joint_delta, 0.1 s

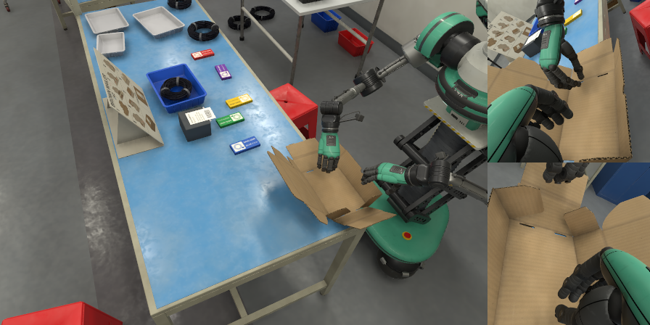R joints 45 20 -33 84 59 -74 -31, 555 -53 820, -4 6 -100, 47 88 4, 8, tips 15 37 125, 21 58 126, 4 62 125, -12 62 121, -27 64 109. L joints 35 39 -24 109 72 -74 -30, 495 124 891, 6 -12 -99, -43 89 -14, 62, tips 15 -9 124, 21 -85 125, 4 -86 125, -12 -86 122, -28 -88 109. Torso joints 235. Base. Camera 1191 567 1794, -26 -59 -76, -92 39 1

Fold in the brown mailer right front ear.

R487508511522497502529492t500505500i500494500m500495500r500495500l500496500 L530475473466486495491501t500500500i500500500m500500500r500500500l500499500 B500500500
